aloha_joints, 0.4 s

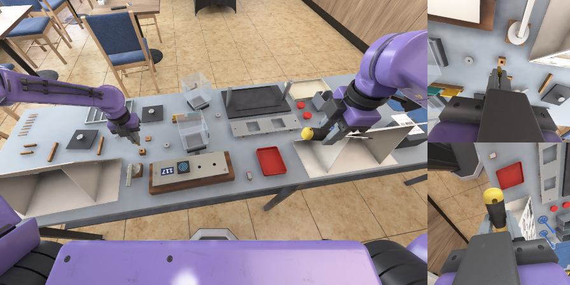R joints 133 78 69 126 -26 -127 4, 379 -300 318, 1 0 -100, 100 0 1, 32. L joints 137 30 10 103 -31 -51 -136, 494 315 125, -1 0 -100, -16 99 0, 7. Torso joints 841. Base. Head 0 57. Camera 119 1 683, 54 0 -84, 0 -100 0
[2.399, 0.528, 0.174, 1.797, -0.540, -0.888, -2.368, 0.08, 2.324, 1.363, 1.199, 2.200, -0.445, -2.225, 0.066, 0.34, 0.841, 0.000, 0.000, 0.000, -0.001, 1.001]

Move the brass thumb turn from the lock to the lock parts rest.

[2.276, 0.533, 0.172, 1.740, -0.603, -0.794, -2.402, 0.00, 2.326, 1.364, 1.199, 2.202, -0.443, -2.228, 0.069, 0.23, 0.841, 0.000, 0.000, 0.000, 0.000, 0.999]
